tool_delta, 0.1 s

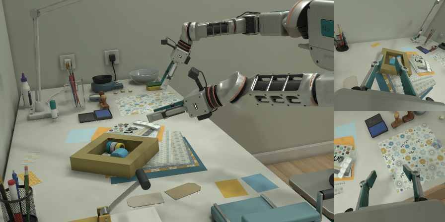R -41 478 1857, -51 86 -2, -3 0 100, 90. L -53 403 1198, -87 34 36, 38 0 93, 40. Camera 605, -2 31 95, 100 6 0

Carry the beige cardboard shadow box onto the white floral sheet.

R520433493496501506501 L500500500500500500500
